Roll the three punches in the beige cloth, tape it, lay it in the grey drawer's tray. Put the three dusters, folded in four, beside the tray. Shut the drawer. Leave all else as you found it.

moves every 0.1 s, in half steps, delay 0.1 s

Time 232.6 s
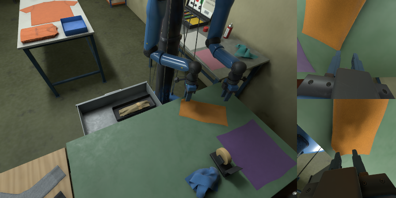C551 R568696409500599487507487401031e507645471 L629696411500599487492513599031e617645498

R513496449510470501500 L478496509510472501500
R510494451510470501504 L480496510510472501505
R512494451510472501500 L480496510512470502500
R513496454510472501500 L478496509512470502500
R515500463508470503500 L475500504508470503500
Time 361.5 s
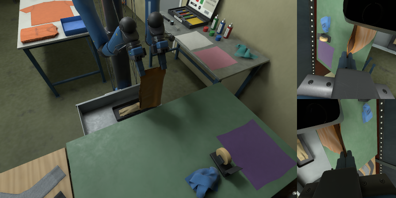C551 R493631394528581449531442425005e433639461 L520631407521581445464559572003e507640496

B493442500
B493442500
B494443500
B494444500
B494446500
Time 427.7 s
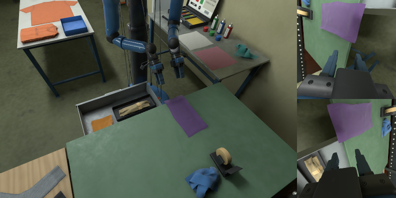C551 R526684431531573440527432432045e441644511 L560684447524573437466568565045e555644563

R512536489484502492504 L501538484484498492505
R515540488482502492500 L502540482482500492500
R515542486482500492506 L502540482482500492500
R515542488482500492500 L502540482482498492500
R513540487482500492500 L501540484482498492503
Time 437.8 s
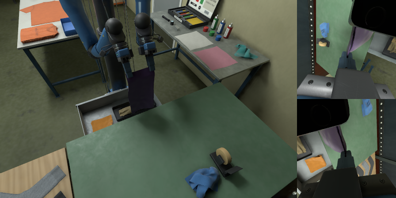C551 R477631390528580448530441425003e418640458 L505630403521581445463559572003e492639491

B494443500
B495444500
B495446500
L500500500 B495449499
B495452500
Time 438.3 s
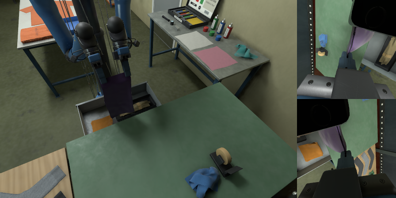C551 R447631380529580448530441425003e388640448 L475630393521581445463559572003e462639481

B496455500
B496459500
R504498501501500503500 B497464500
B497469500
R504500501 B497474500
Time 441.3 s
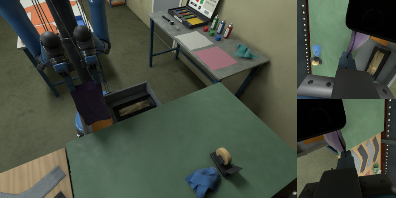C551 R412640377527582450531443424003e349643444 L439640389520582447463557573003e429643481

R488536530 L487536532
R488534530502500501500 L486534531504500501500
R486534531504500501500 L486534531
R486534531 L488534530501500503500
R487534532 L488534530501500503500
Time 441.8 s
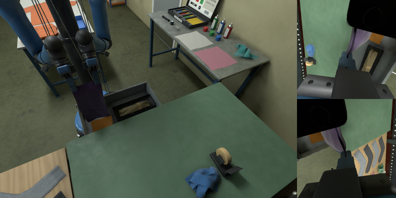C551 R409649385527584452532446422003e340645452 L436649397519584449463554575003e429645493

R488536530504500501500 L486534529504500501500
R489538526506500502500 L487538525506500502500
R491540522508500503500 L491542522508502503500
R489542522507498504500 L491542522507502504500
R489544522507498504500 L491542522507500504500
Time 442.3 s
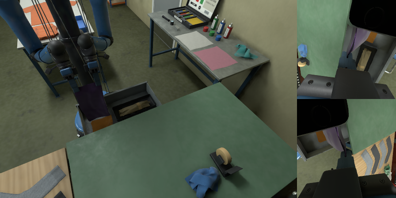C551 R405660392526586456533449420003e332646458 L433660405517586452462551577003e429646503

R491542522508500503500 L489542522507500504500
R491542520508500503500 L489542520508500503500
R495544509507500504500 L497544509508500503500
R502544494507500504500 L504546495507500504500
R509538480506500502500 L509540480505500504500
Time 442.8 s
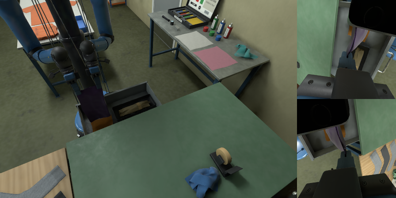C551 R403672397523590462535456418003e327646462 L430672410515590458461544581003e430646509

R513534473504500501500 L513534473504500501500
R514532469504500501500 L514530469504500501500
R514530469 L514528469
R514530469502498501500 L514530471502502501500
R514530471504498501500 L514532471504500501500
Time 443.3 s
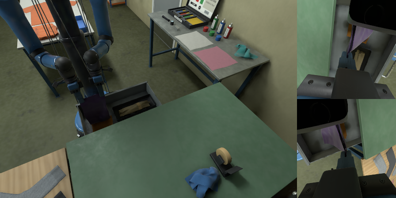C551 R406682390521591466536460416003e332646458 L434681403513591461460540582003e429646503

R514530471 L514532471
R513532473502500501500 L514530471502500501500
R510526476 L512524477
R508516484502500501500 L508516484501500503500
R504506493 L503508492
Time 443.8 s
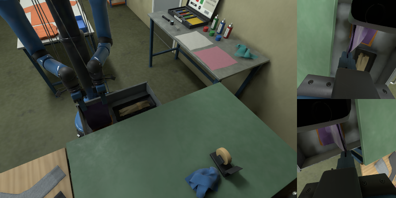C551 R410690382521592468537462415003e338645453 L437690395512592464460538583003e430645496

hold
hold
hold
hold
hold
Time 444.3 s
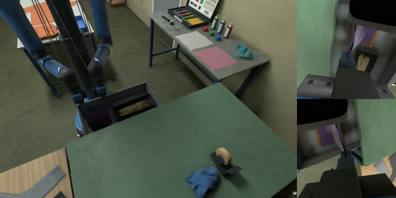C551 R410691381521593468537463415003e339645452 L438691394511593464459537583003e430645494

R502500501
hold
hold
R500500500
hold
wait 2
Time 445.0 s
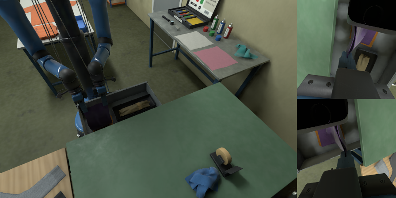C551 R411691381521593468537463415003e339645452 L438691394511593464459537583003e430645494

hold
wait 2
R501504496 L504506495
R506512489 L506512489
R508520482501500503500 L508520484502500501500
R509524478 L511524480
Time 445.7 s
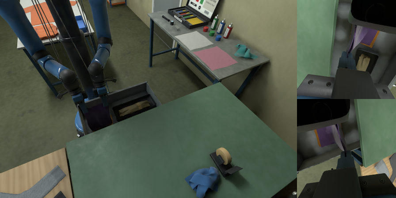C551 R411692380521593468537463415003e340645452 L438692393511593464459537583003e430645493

R509528478502500501500 L512526477502500501500
R511528478502500501500 L511528478502500501500
R511526478 L511528478502500501500
R511526478502500501500 L511526478502500501500
R509526478 L511526478502502501500
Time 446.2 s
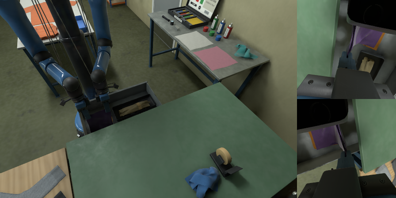C551 R414700374519593470538465414003e344644447 L441700387511593466459535584003e430644487

R510526476501500503500 L511526478504502501500
R509528478501500503500 L512526477
R511526478502500501500 L513528479
R509526484 L509528484502500501500
R506528489502500501500 L506528489
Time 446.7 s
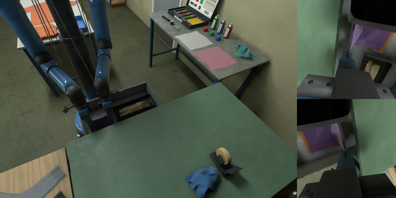C551 R417708368518594472538467414003e350642440 L444708381510594468460533585003e432642479

R498530499 L499530502
R494532511 L494530511
R492534516 L492532516
R490532518 L492532518
R489528522498500499500 L491528522498500499500
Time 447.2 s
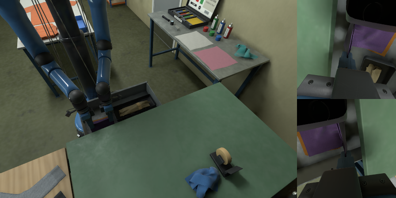C551 R417716368518594472538467413003e351641439 L444716381509594468459533585003e432642477

R487524525496500499500 L489524526
R487522527496500499500 L489522528496500499500
R487522527496500499500 L487522527495500496500
R487522525496502499500 L487522527
R487522525496502499500 L489522526496498499500
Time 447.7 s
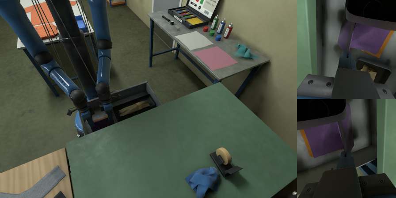C551 R414723375519593470538465414003e347643444 L441723388511593466460536584003e431644484

R487524525496500499500 L490524524
R491526522497500497500 L490528524498500499500
R489528522496500499500 L491528522496500499500
R489528522 L491528522
R489528522498500499500 L491528522499500497500
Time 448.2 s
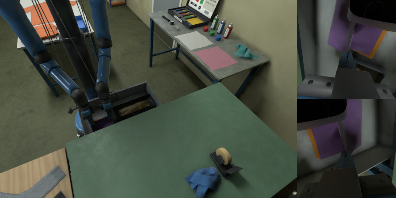C551 R411730381520592466537461416003e343644449 L438730394512592463460539583003e430645490

R489528522497500497500 L491528522499500497500
R489530522 L491528522496500499500
R491528520498500499500 L491528522
R492522516498500499500 L492524516498500499500
R494516511498500499500 L494516511
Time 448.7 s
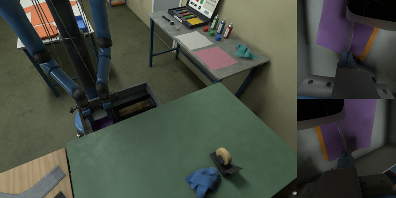C551 R408738387521591464536458416003e341645451 L436738400513591461460541582003e429645493

R496508505 L498508506
hold
hold
L500498500
hold
R497502503500502500500 L499502502498502499500
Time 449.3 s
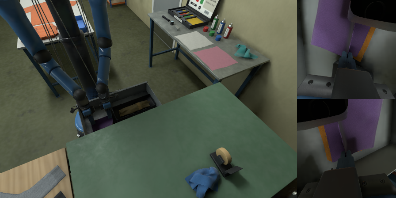C551 R407741389522590463536458417003e341645452 L435740402513591460460542582003e429645493

R496506505500504500500 L499504502498504499500
R497508509500506500500 L499508502500506500500
R496508511500508500500 L499510502500508500500
R494508511500508500500 L497508501
R497506508500506500513 L497504501500504500513
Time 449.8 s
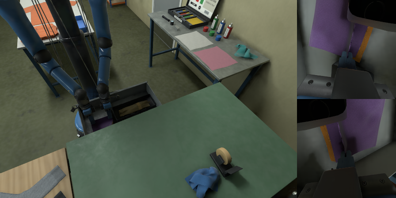C551 R407742391520590462532458415003e341645452 L435742402511590459464543583003e429645493

R499504504 L498502499501504498500
L500500500
hold
hold
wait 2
R497498508504500501500 L496500505501500503500
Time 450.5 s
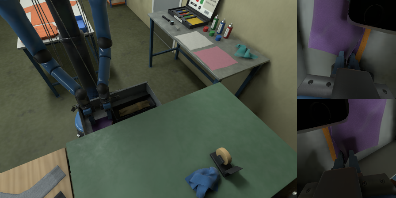C551 R406743391519590462530458415016e341645452 L434743402511590459466543584016e429645493

R494498513506500502500 L494498513505500504500
R489496520509500503500 L491496522509500503500
R488494523513498506500 L489494526513500504500
R491488522513496506500 L487488525513498504500
R492482518511496504500 L489482522511498504500
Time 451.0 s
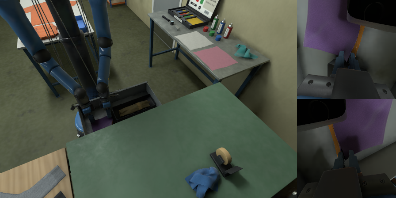C551 R404742395517593468532465412016e339645453 L433742406509593465465536587016e429645495

R492476510509496503500 L495478515509498505500
R495474503506496502500 L501474509505496504500
R496472499504496501500 L503472505504496501500
R495472496 L503472505504496501500
R496472494502496501500 L504472506504496501500
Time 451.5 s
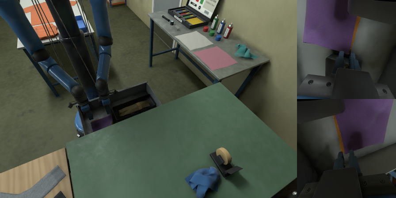C551 R403736398515596476536472411016e336646455 L432736410507596472462529588016e429646499

R497474497501496503500 L505474504502496501500
R497478497501496503500 L503478503
R499484497 L501484503502498501500
R499492497 L502492501
R500498500 L501496498
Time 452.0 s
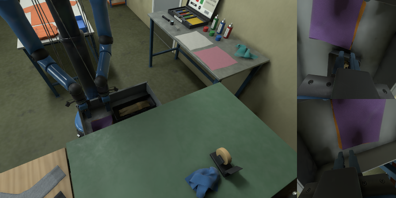C551 R402730397515596478539474412016e334646457 L432730411507596474459526587016e429646502

hold
hold
R497488497 L501498490497500497497
R496474492499500502503 L506494477493500496500
R496460486 L509490461488500492500
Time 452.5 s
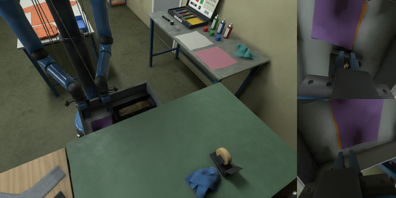C551 R401728396515596478539474412016e334646457 L433729409508596473459528587016e429646501

R496450482497500503504 L510488451485500489494
R494446481497500503500 L511488449485498489500
R494446481497500503506 L511488447485498489495
R492446479495500503500 L511492449487500489500
R491448476494500500500 L511494449488500492500
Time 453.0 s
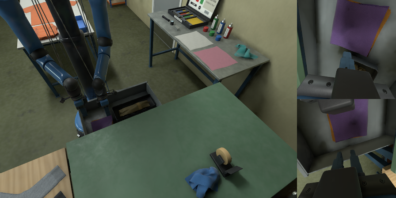C551 R400714391512596475540472413022e333646458 L436726396517590460462543582000e429645495

R490448473494500498500 L512502449489500494500
R488448473495500496504 L514508450491500495500
R488450473492500497500 L514510452493500496500
R488450473492500497500 L513510454493500496500
R488450473492500497500 L511518461494500498500
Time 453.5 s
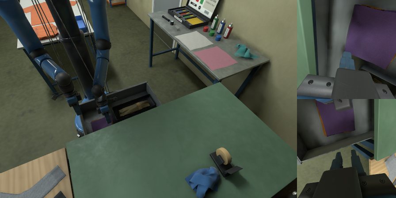C551 R397700384514594469539466414026e332646459 L439728382522585453464552578000e429644483

R488448473492500497503 L507530471496500499500
R490448473492500497500 L506540483
R490450473493500496500 L504544493
R492460479495500496500 L503538497
R494472485496500499500 L501526498
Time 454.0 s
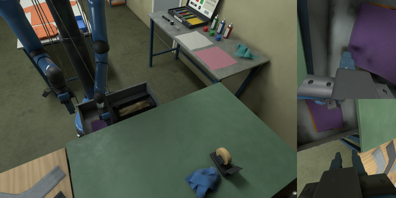C551 R393686377518591463538459417029e332646458 L441737376523584451465554576000e429639469

R496486492 L500514500
R499496497
hold
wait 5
L502500501
hold
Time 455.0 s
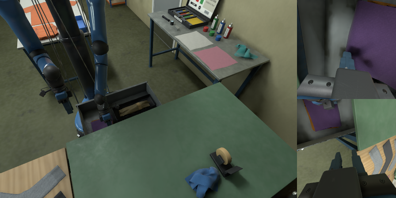C551 R393683375518591462538458417029e332646458 L441740376523584451465554576000e429637464

hold
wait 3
R500500500 L500502500
R500502500 Le499504502
R500504500 L500504500
R500506500 L499506502e499508502
